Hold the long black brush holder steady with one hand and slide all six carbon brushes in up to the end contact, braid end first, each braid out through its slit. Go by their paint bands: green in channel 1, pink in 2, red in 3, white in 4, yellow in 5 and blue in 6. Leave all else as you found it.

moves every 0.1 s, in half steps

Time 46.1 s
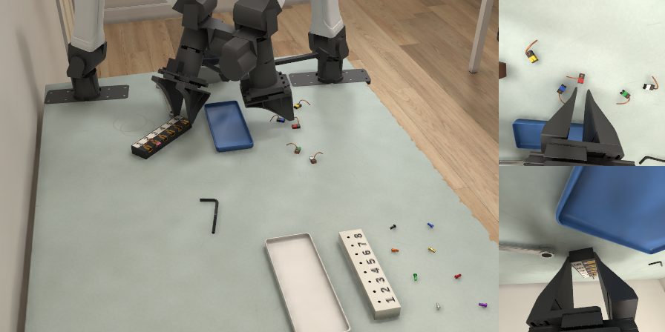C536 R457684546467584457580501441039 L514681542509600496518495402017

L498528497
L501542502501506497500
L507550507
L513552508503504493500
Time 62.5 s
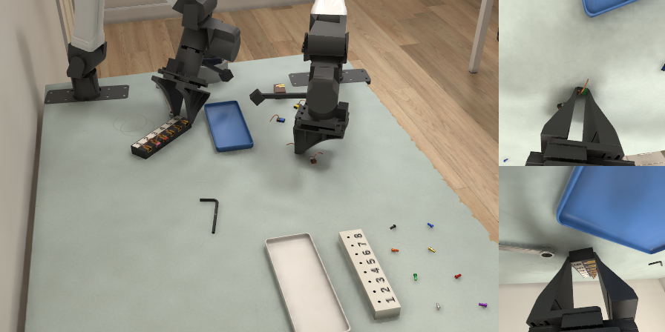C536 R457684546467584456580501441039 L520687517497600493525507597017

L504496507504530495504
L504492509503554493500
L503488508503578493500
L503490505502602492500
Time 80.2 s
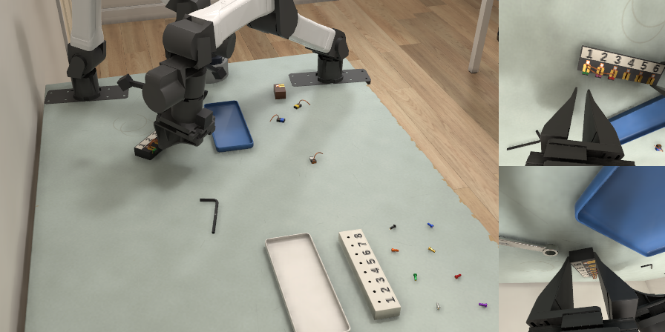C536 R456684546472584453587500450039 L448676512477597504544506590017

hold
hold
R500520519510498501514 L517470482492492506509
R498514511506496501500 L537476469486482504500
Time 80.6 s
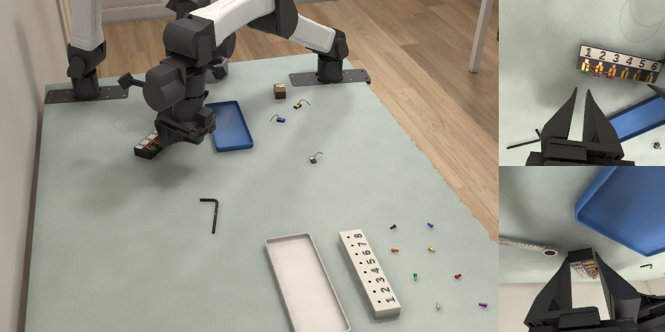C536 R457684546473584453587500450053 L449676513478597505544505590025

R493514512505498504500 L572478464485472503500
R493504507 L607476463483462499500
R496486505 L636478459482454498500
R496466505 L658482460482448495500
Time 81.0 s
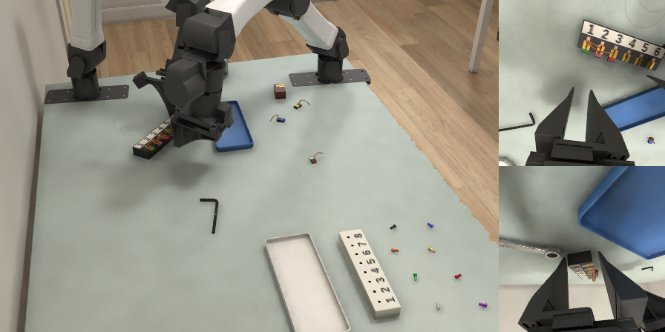C536 R456685547473585454587501450053 L460676512480598502534504594026

R498450504503498501500 L671486469484446494500
R504438502505496497500 L679490478487446492500
R513434501512494490500 L685492479488446489500
R513438501527490482500 L688492479490446488500
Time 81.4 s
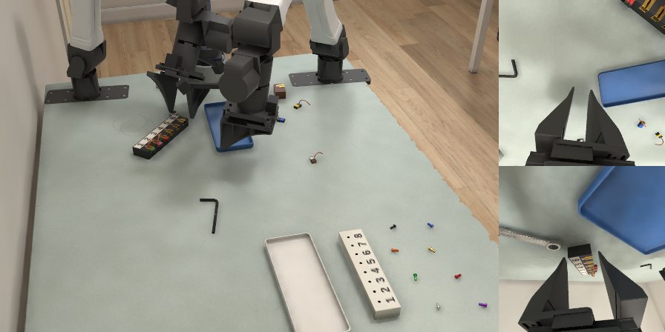C536 R456680547472585455587502451053 L484676510485599496512505599026

R503458498550486474500 L689492478490448488500
R491476489571484465500 L688494479490448488500
R478484467589486453500 L676496480490450488500
R474484443601488443500 L659500484491454489500
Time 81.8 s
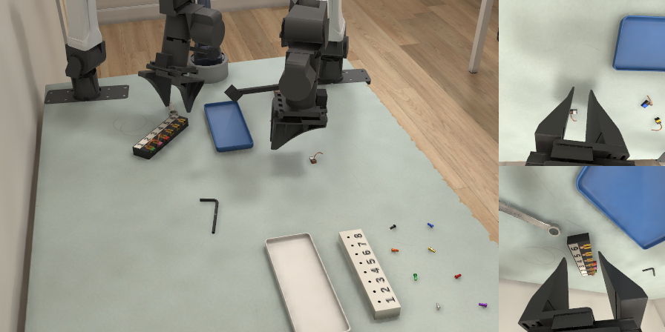C536 R454677545478593469587504451053 L506676509490599493492506599026

R466484427604490436500 L631504488493462490500
R462482413601494436500 L602508491494470492500
R454492405589492442500 L568506494
R445500409575494450500 L540504495495486496500
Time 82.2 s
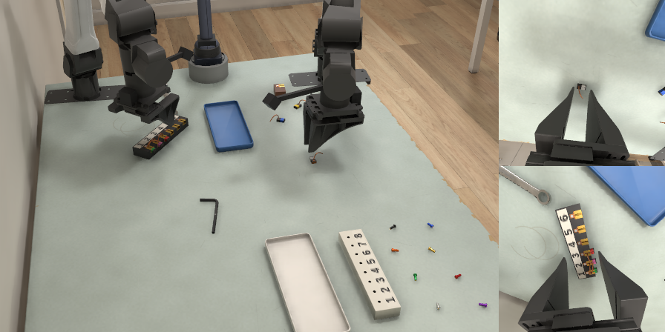C536 R448676531499600508585505447053 L524678507496600491475507596026

R448504417555494459500 L521498496493492497500
R458506432537494469500
R471504457523494477500
R486500478516494485500
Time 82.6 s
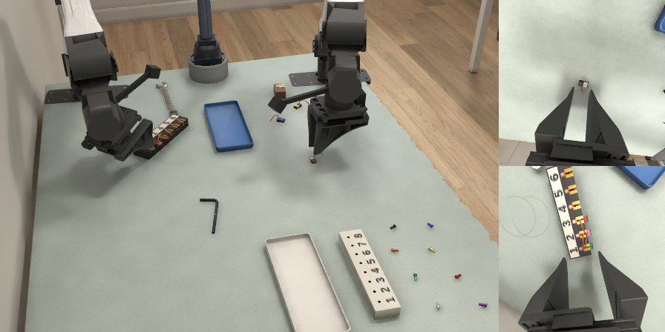C536 R440678517515594530585503447053 L527679507497600492472507596026

hold
R501498502510496493500
hold
hold
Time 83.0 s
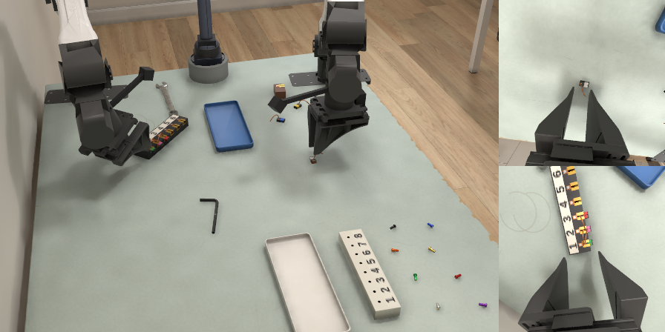C536 R438678515518592534586502449053 L527679507497600491472508596026

R507518507505496497500 L506496508499500498500
R509534511502494496500 L505504516503504498500
R510546515503492498500 L504520514
R507556517 L503534508
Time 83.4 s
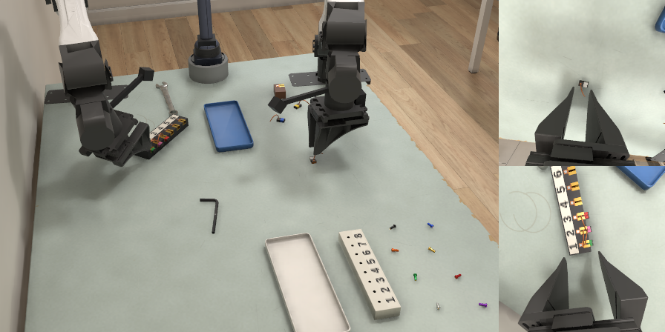C536 R439679515518592535587502450053 L527679508497600491472507596026

R507558517506494498500 L503544508
R506552513 L503550505503502498500
R506544508 L502550503
L502548503
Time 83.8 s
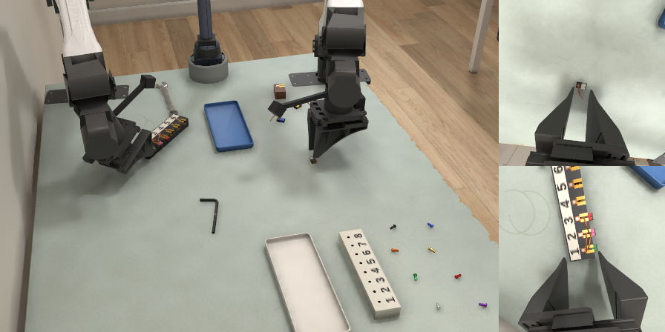C536 R439684517518591537587502451053 L527683509497600492473507596026

L503542505
R503524505
hold
L504520502
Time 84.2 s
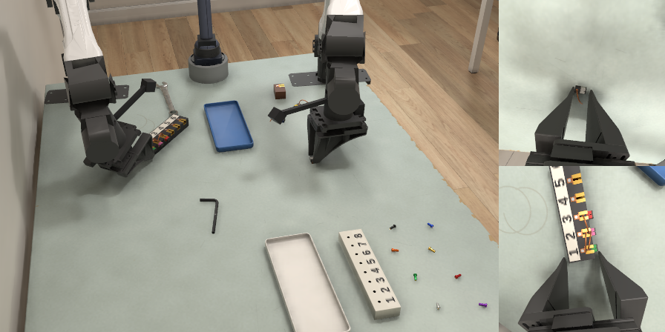C536 R439686517518591536587502451053 L527686509497600493473506596026

R503516508
L505518504503502498500
hold
hold
R503514508504496499497 L503518505505502497497
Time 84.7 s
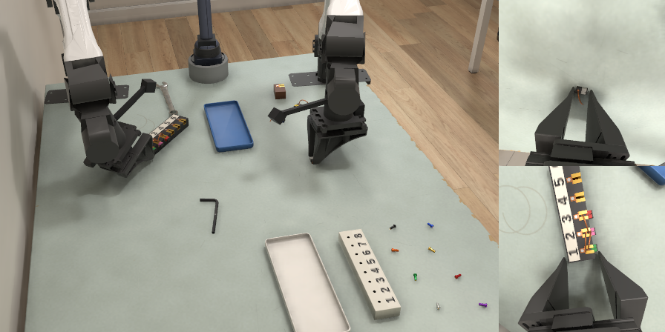C536 R439686517518591536587502451053 L527686509497600492473507596026

R503514508504496499496
L503518505503502498497
R503514508504498499497
R503514508 L505514504503502498497
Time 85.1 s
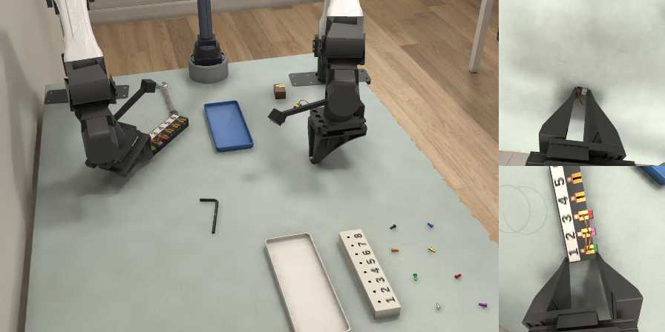C536 R439686517518591536587502451046 L527687509498600492473507596020

R503514508504498499497
L503514505
R503514508504498499497
hold
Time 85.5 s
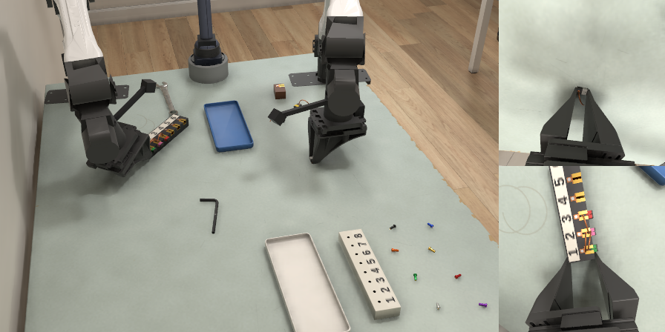C536 R439686517518591536587502451040 L527687509498600492473507596017

R503514508504498499497
hold
hold
R503514508504498499496 L503512505503504498500
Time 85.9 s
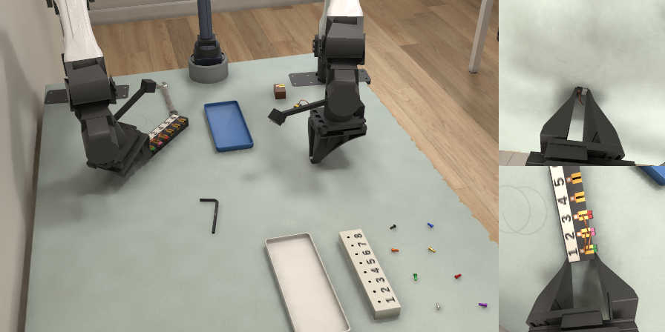C536 R439686517518591536587502451040 L527687509498600492473507596017

R503514508504498499509 L506504508505516497500
L509496513507534496500
L510492515506560494500
L509488513506586491500
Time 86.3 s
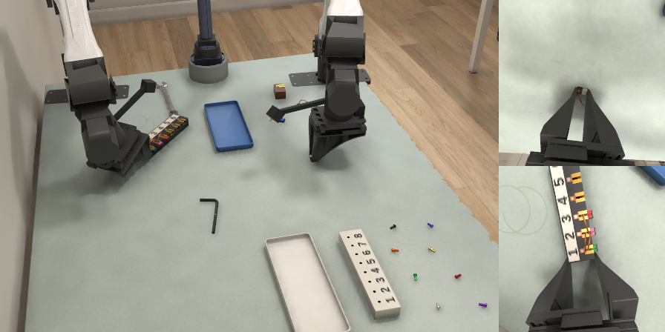C536 R439686517518591536587502451040 L528686510498600493480506598017

L502490511503614491500
L497498509503638491500
L495506511504656488500
L498510511504664488500
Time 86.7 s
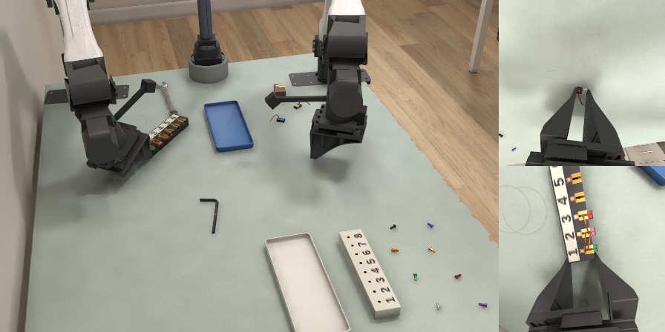C536 R439686517518591536587502451040 L527684509498600493532507595017

L500512507501666487500
L501512504501662487500
L502514503501646490500
L503518505503624491500
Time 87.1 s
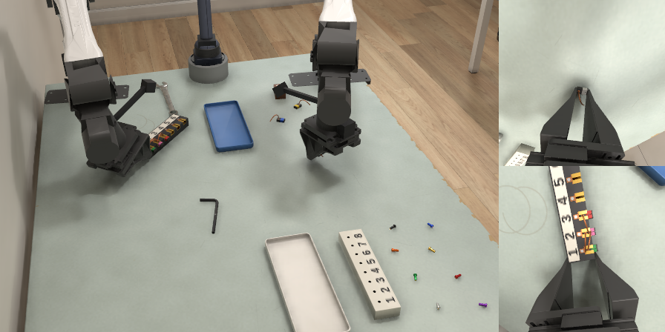C536 R439686517518591536587502451040 L526685509498600493578506563017

L504520507504598492500
L504522509507572493500
hold
L503514505
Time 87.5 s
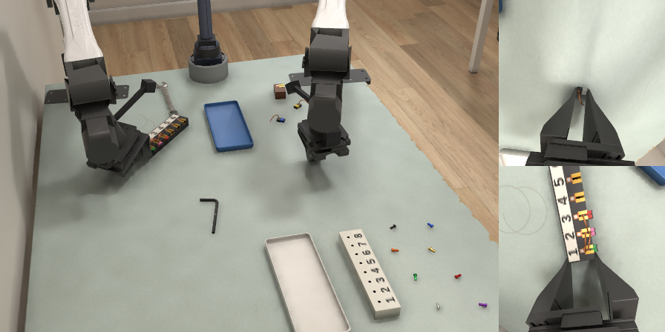C536 R439686517518591536587502451040 L526687510498600495596503529017

hold
hold
hold
hold
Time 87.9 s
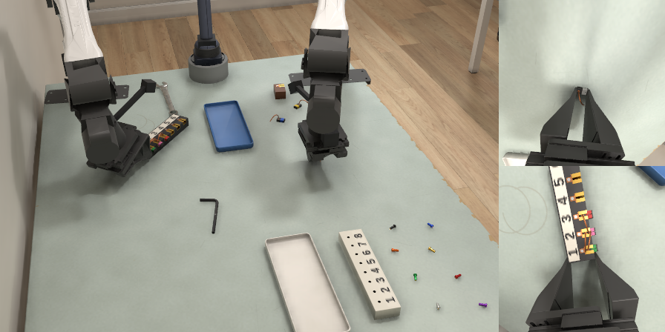C536 R439686517518591536587502451040 L526688510498600495597503525017

R502514506504498499492 L499506498502504496508
hold
hold
hold
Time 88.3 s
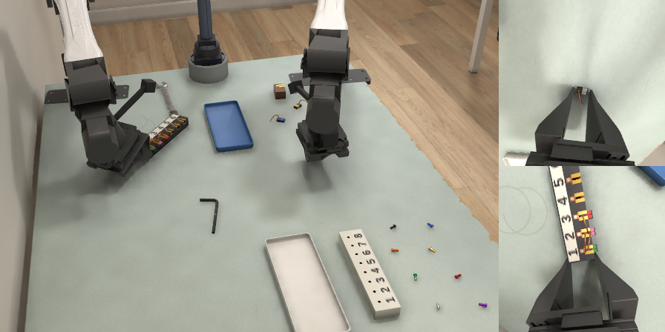C536 R439686517519591537587502451040 L526688510498600495597503525025

R499520503501496502500 L500492500502504499500
R495532496497496507500 L501468502499502498500
R491544489494494509500 L501450502497498499500
R485556481489492512500 L499438498496494501500
R482560480488492515500 L497432492493480504500
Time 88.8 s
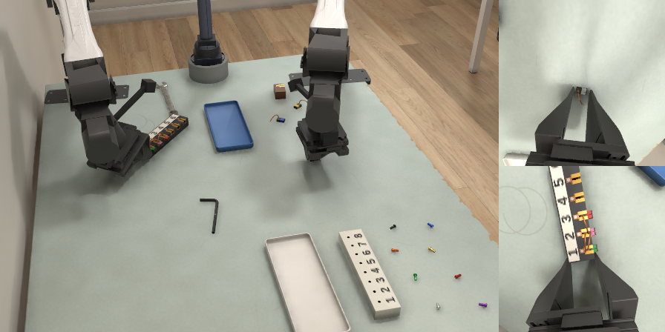C536 R439686517518591536587502451039 L526686511499600497597502525025

R482560480 L497428485492456510500
L498436482491430515500
L500454481494402520500
L508470483498376526500
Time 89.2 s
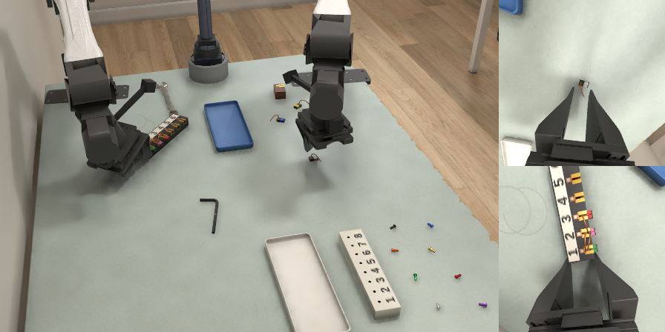C536 R439686517518592536587502452039 L526680509496600494591506541025

L513478487502354528500
L514484493505342530500
L515484490506336532500
L514480486504338531500
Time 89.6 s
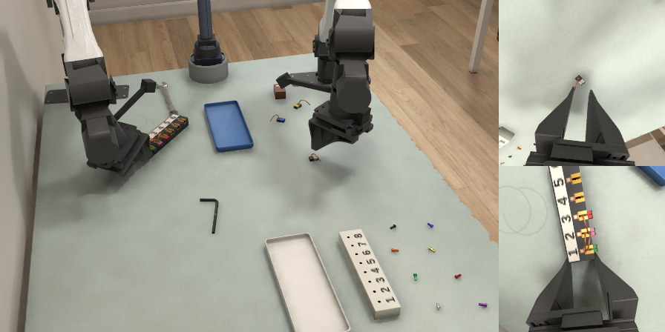C536 R439686517518592536587502452039 L530679510491599494553510584025

L517478486503346529500
L514482488502366528500
L511488491501392523500
L506492491500420519500
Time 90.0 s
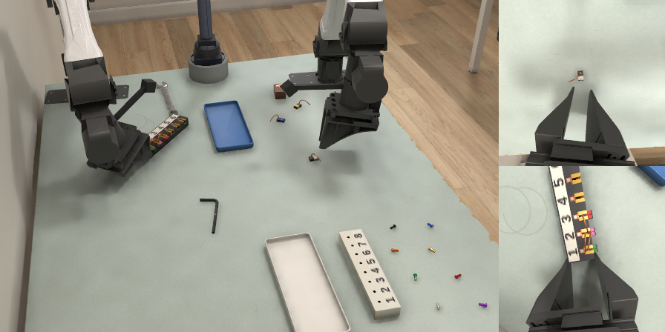C536 R439686517518592536587502451039 L532678511487599491502509600025

L503496491498444516500
hold
hold
hold
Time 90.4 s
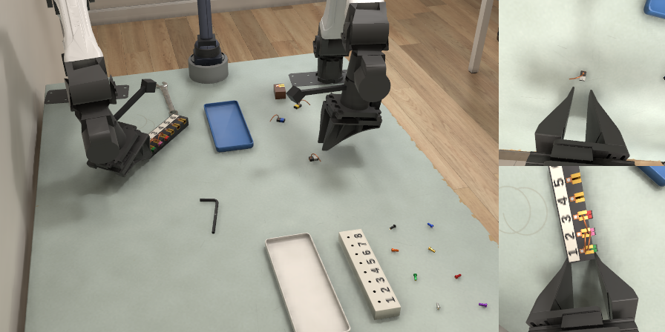C536 R439686517518592536587502452039 L533679511484598490476506597025

hold
hold
L495510496498496501491
L489530498500498500500
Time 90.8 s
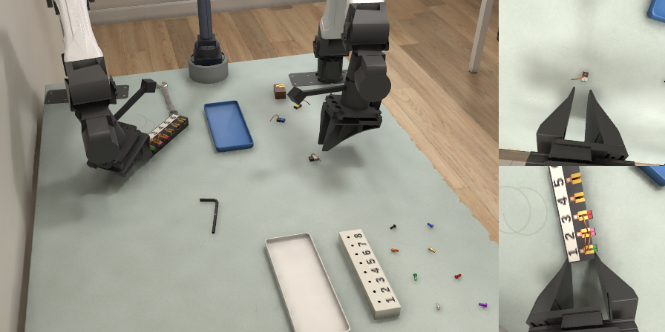C536 R439686517518592536587502452039 L532679510484598488473507596017

L487542502502498499500
L486552504503498498500
L487554506
L489550505505498497500
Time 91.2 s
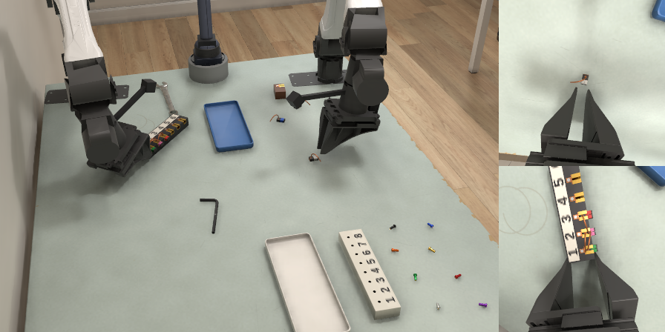C536 R439686517518592536587502452039 L531683510484598488473507596016

L492542503
L496532501
hold
hold
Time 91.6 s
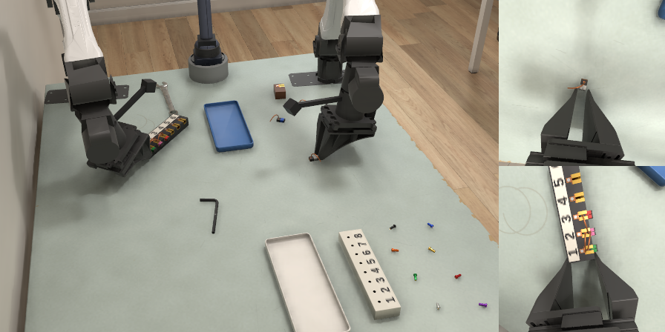C536 R439686517518592536587502452039 L530686510484598489473507596016

hold
L499520506
L500520507504498499493
hold
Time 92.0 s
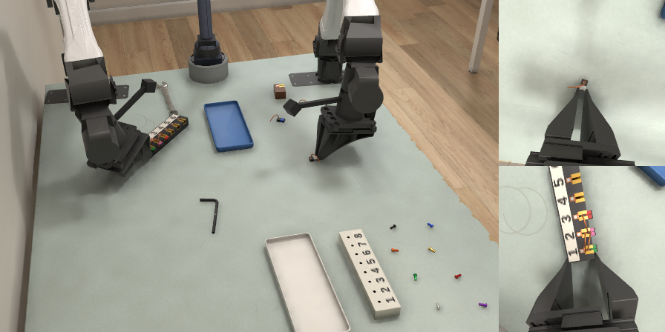C536 R439686517518592536587502452039 L530686510485598488473507596010

L498518508506498498496
hold
L499514506503500498496
L497492507
L494466506502500499500
L482448509501506502500
L467432512499512506500
